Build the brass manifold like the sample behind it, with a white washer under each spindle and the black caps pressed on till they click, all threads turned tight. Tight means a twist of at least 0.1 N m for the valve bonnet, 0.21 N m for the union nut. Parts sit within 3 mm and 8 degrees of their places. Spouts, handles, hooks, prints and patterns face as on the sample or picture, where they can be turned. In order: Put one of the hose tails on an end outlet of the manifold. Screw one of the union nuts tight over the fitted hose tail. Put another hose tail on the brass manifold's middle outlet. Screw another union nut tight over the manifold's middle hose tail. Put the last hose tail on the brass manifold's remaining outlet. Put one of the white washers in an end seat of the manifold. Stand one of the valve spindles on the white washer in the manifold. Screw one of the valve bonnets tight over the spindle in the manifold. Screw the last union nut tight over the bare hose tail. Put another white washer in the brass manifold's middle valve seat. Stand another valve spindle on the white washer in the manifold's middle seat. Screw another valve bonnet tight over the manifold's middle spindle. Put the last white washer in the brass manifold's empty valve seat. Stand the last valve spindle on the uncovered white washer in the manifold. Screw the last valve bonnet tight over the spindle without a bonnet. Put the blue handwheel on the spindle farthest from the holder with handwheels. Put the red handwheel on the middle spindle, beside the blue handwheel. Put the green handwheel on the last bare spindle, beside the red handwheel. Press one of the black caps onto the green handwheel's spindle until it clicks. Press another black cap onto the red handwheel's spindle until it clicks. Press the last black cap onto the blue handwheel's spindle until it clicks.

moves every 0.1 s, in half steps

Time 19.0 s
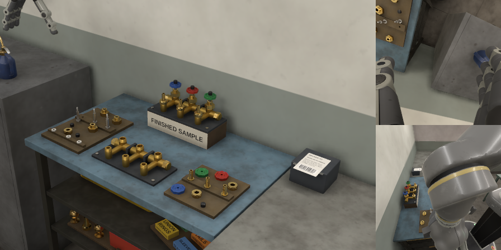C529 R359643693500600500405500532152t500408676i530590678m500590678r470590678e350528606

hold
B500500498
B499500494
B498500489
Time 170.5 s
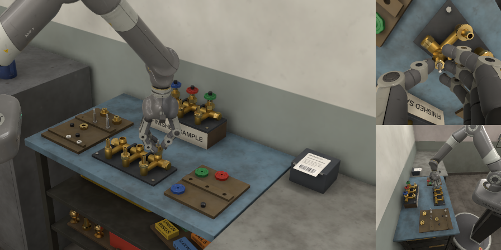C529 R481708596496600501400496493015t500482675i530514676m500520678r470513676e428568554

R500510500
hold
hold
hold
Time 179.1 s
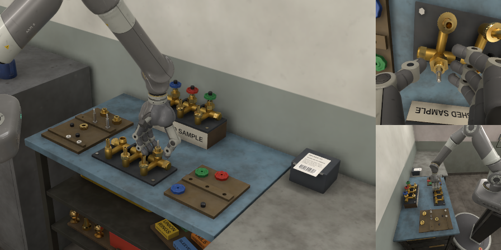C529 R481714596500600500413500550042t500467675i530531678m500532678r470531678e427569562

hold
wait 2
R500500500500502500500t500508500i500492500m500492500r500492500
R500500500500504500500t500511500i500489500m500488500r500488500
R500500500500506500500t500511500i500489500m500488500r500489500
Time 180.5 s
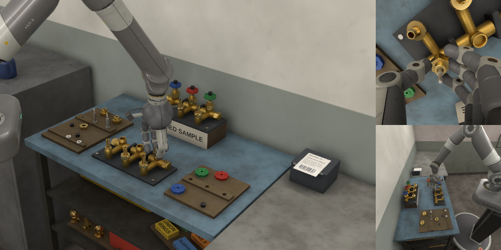C529 R481714595500600500480500598027t500477675i530517676m500528678r470516676e424568569

R498500499500606500500i500498499m500486496r500498499
R497500501500606500500i500498500m500485496r500498500
R497500501500606500500t500512496
R499500502499606502500
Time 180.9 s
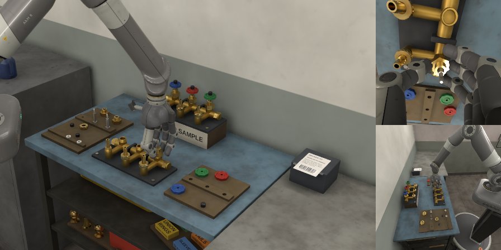C529 R480714595500600501559499581027t500477675i530515676m500528679r470514676e420568578

R499500502499606502500
R499500502498604499500e477510549
R499500502498604499500
R499500502500606500500
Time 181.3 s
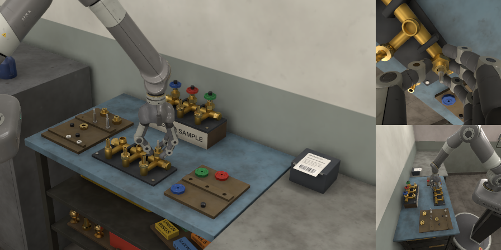C529 R480714596500600500599500512027t500478675i530515676m500528679r470514676e415570588

R502500501500606500500i500499500m500484496r500499500
R502500501500606500500
R502500501500606500500
R502500501499606502500e479526550
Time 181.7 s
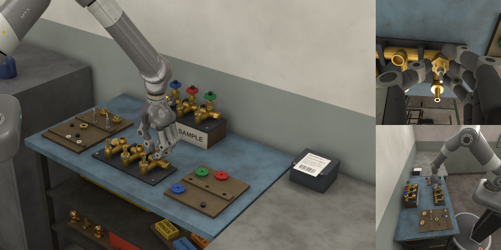C529 R480714596501600500576500434027t500477675i530514676m500527679r470513676e411574597

R503500499499604502500
R503500499500604500500
R503500499500606500500
R501500498500606500500
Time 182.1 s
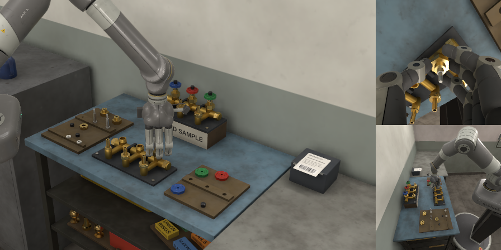C529 R481714597500600500503500400027t500477675i530514676m500527679r470513676e406580608

R501500498500606500500e478540547
R501500498500606500500
R501500496500604500500
R501500496500604500500
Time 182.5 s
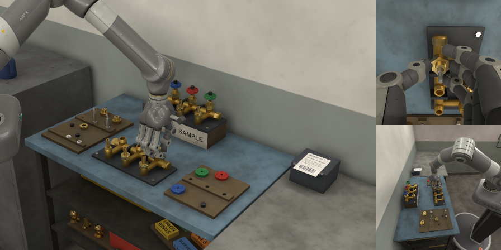C529 R481714596500600500437500423027t500477675i530514676m500527679r470513676e402590618

R501500496500606500500
R500500496500606500500
R499500497501598498500
R499500497501560498500
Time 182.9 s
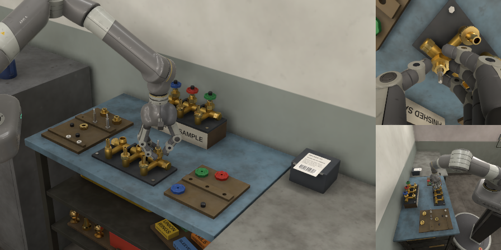C529 R481714596500600500400500502027t500477675i530514676m500527679r470513676e398600625

R500500500500520500500t500513496i500499500m500483495r500499500
R500500500
hold
Rt500510497m500487497
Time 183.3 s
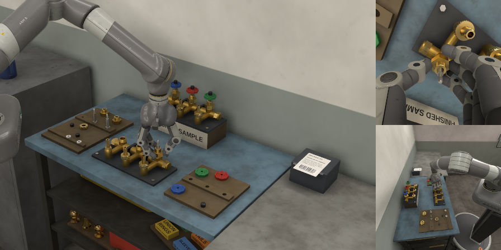C529 R481714596500600500401500511027t500477676i530513676m500527679r470512676e398601626

R500500500500496500500t500503499m500496499
R500500500500494500500t500499500i500501500m500501500r500501500
R498500499500494500500t500498500i500503500m500502500r500503500
R498500499500492500500t500497500i500505500m500503500r500505500
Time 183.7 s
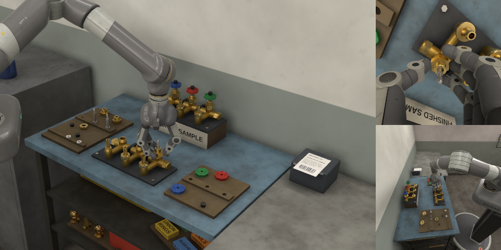C529 R481714596500600500400500507031t500475676i530515676m500529679r470514676e399600625

R500498500500486500500t500496499i500505500m500504499r500505500
R500494500500472500500t500490499i500513501m500506499r500514501
R498486499500440500500t500492500i500513502m500502499r500514502
R498482499500410500500m500499500r500512502
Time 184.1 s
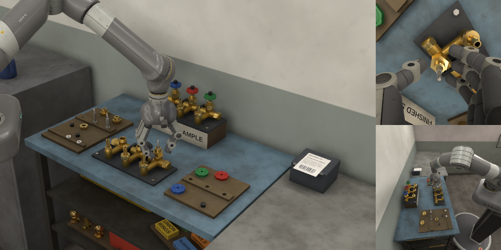C529 R481712596500600500402500481043t500468675i530526677m500534678r470525677e399596623

R498486499501398498500i500506501m500498500
R498494499500394500500e511454464
R497498501500394500500
R499500502500396500500
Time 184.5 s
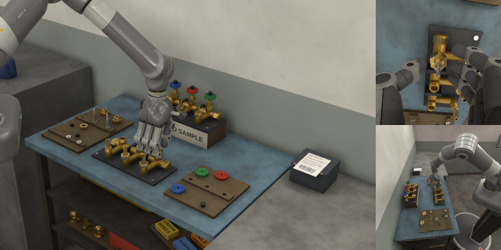C529 R481711596500600500447500415043t500466676i530531678m500532678r470531678e402585614

R498500499500396500500
R498500499500394500500
R498500499500396500500
R500498500500396500500
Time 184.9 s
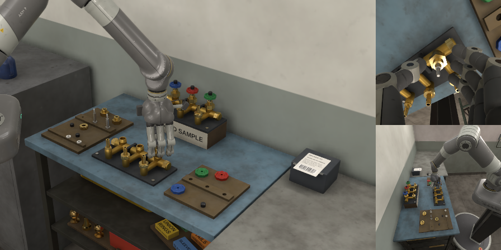C529 R480711596500600500535500406043t500466676i530531678m500532678r470531678e407577604

R500498500500396500500
R500500500500396500500e519480460
R498500499500396500500
R500498500500396500500
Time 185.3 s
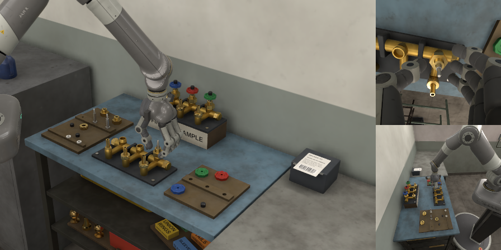C529 R480711596501600500592499461043t500466676i530531678m500532678r470531678e411571594

R501500498499396502500
R501500498499396502500
R500500500502396501500
R500498500502396501500
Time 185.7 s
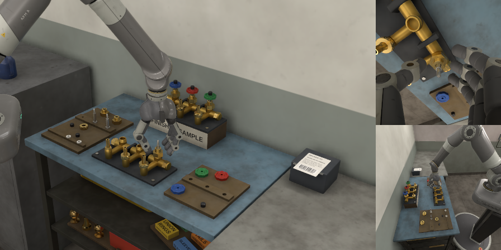C529 R481711596500600500591500541043t500466676i530531678m500532678r470531678e415568584

R499500497500396500500e514494467
R500500500500396500500
R499500502500396500500
R501500498500396500500
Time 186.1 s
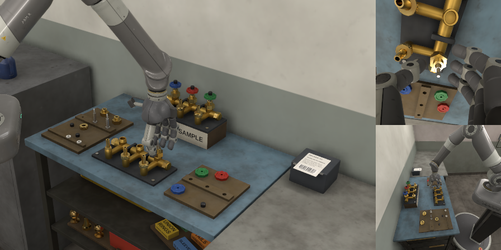C529 R481711596500600500543500590043t500466676i530531678m500532678r470531678e419567576

R501500498500394500500
R500500500500394500500
R500500500500396500500
R500500500500396500500
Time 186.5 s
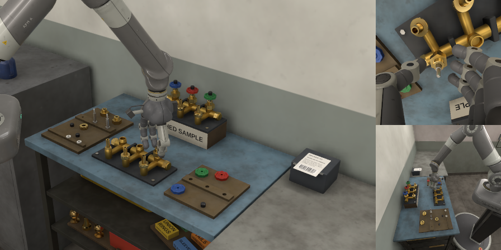C529 R481711596500600500453500588043t500466676i530531678m500532678r470531678e422566568

R500502500500396500500e514502473
R500504500500396500500
R500512500500396500500
R501520498500404500500
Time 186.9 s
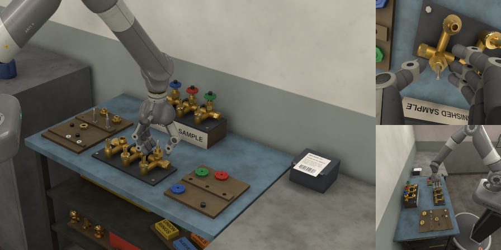C529 R481713596500600500404500527043t500466676i530531678m500532678r470531678e426568561

R500514500500442500500
R499504502500480500500
hold
hold
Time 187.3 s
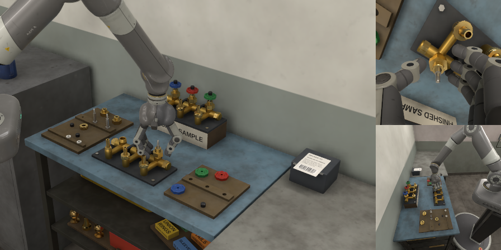C529 R481714596500600500400500510043t500466676i530531678m500532678r470531678e429569559

R501500498500504500500t500504500i500497500m500495500r500496500
R500500500500506500500t500511500i500489500m500488500r500488500
R500500500500506500500t500511500i500489500m500488500r500488500
R500500500500506500500t500501500i500499500m500499500r500499500
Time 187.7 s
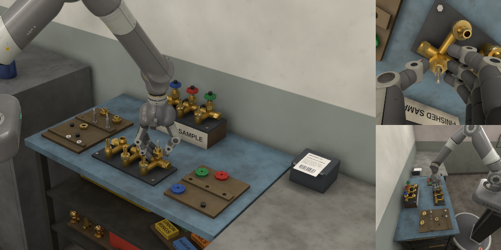C529 R481714596500600500401500514029t500473676i530522678m500525679r470521678e428569559

R500500500500510500500t500504498i500501499m500497498r500501499
R501500498500520500500t500510496i500499499m500494497r500499498
R501500498500552500500t500514495i500495498m500491497r500494498
R501500498500586500500
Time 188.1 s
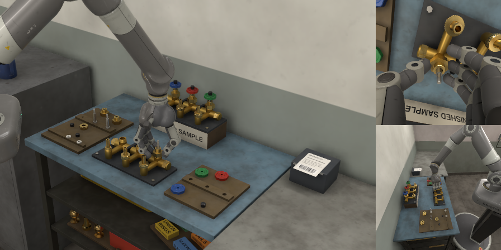C529 R481714595500600500410500543027t500475675i530521676m500526678r470520676e428569561

R499500497500602500500t500512496i500495499m500489497r500495499
R497498497500606500500m500488497e481496540
R497498497500606500500m500487497
R498500499500604500500t500511496i500498500m500486496r500498500
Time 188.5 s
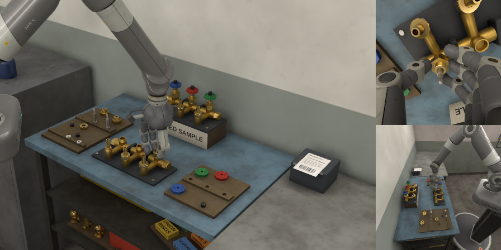C529 R481714595500600500470499595027t500477675i530518676m500527679r470516676e424568569

R498500499500604500500
R498498499498604499500m500485496
R498498499498604499500
R498500499500604500500
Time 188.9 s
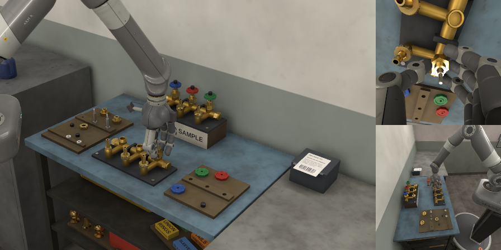C529 R480714595500600500540500592027t500477675i530516676m500527679r470515676e420568576

R498500499500604500500e481506544
R497500501499604502500
R499500502499604502500
R500500500500604500500
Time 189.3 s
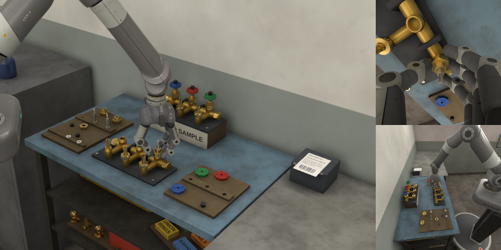C529 R480714596500600501597500525027t500477675i530516676m500527679r470515676e417570586

R499498502498604499500
R499500502499604502500
R500500500499604502500e480520548
R500500500500604500500
